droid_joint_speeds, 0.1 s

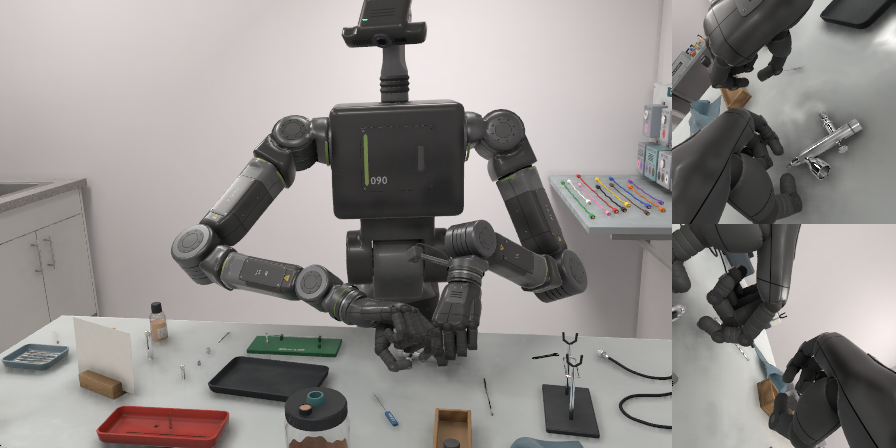R joints 43 37 -68 103 15 -15 8, 506 1 53, 66 32 -68, 17 82 54, 4, tips 17 33 107, 18 61 108, 6 44 74, -10 40 66, -21 39 59. L joints 19 21 -40 122 12 -84 25, 400 64 5, 7 2 -100, -92 40 -6, 12, tips 17 -28 106, 17 -67 108, 6 -43 74, -10 -40 66, -21 -40 59. Torso joints 370. Base. Camera 1378 -68 502, -97 -5 -24, -4 100 -4

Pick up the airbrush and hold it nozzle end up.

[0.00, 0.00, 0.00, 0.00, 0.00, 0.00, 0.00, 0.96, 0.000, 0.000, 0.000, 0.000, 0.000, 0.000, 0.000, 0.000, 0.000, 0.000, 0.000, 0.000, 0.000, 0.000, 0.000, 0.05, 0.06, 0.08, 0.06, 0.12, -0.06, -0.03, 0.87, 0.000, 0.000, 0.000, 0.000, 0.000, 0.000, 0.000, 0.000, 0.000, 0.000, 0.000, 0.000, 0.000, 0.000, 0.000, 0.000, 0.000, 0.000, 0.00]
